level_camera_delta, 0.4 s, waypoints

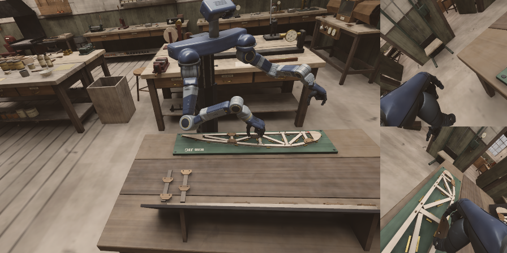R 292 727 886, -1 100 1, 99 1 -11, 33, tips 15 13 124, 14 79 125, 7 45 63, -10 42 56, -22 42 51. L 722 698 1112, 0 100 0, -98 0 18, 43, tips 15 -7 125, 15 -86 126, 6 -44 74, -10 -40 66, -21 -39 59. Base. Camera 807, -6 58 81, 99 10 0

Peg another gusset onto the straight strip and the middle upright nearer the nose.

R636500544499498500485t500515498i502484498m500500500r500500501l500500500 L500500500500500500499t499500500i500501500m500500499r500500500l500500500 B500500500
